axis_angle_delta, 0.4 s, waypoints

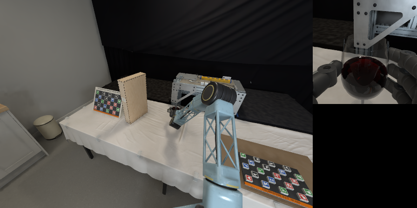R 951 -140 891, 94 -29 -18, -30 -95 0, 75, tips 0 -50 176, 30 43 178, 0 48 178, -30 44 178. Base. Head -8 33. Camera 28 191 1588, 83 -11 -55, -13 -99 0

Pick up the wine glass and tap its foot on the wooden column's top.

position: 0.0 0.0 0.4; gripper: 6.0; thumb: 0.0 1.3 -0.1; index: 0.0 -0.8 -0.1; middle: 0.0 -0.7 0.0; ring: 0.0 -0.9 -0.1
base: 0.0 0.0 0.0
head: 0.1 0.0
